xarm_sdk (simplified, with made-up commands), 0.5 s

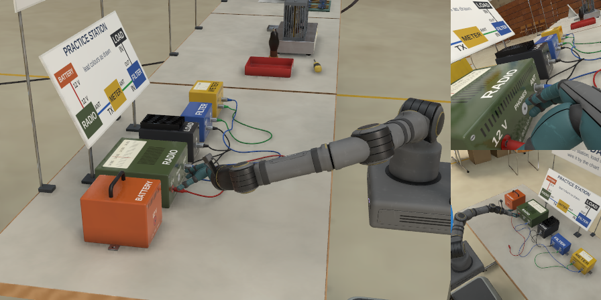R 660 189 72, 89 0 -45, 0 -100 0, 79, tips 13 -9 104, 17 88 105, 3 78 106. Base. Camera 293 1634 821, 16 -90 -41, -98 -18 1
arm.set_servo_cartesian([660.0, 188.9, 72.3, -179.8, -63.2, 0.1])
arm.set_gripper_position(829)
arm.move_thumb(12.5, -8.6, 103.7)
arm.move_index(17.0, 87.5, 104.7)
arm.move_middle(3.1, 77.7, 105.6)
base.move(0.0, 0.0, 0.0)

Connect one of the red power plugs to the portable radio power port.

arm.set_servo_cartesian([659.4, 188.9, 70.9, -180.2, -63.7, 0.4])
arm.set_gripper_position(707)
arm.move_thumb(12.5, 0.8, 104.5)
arm.move_index(17.7, 79.0, 105.3)
arm.move_middle(3.2, 76.0, 105.3)
base.move(0.0, 0.1, 0.0)
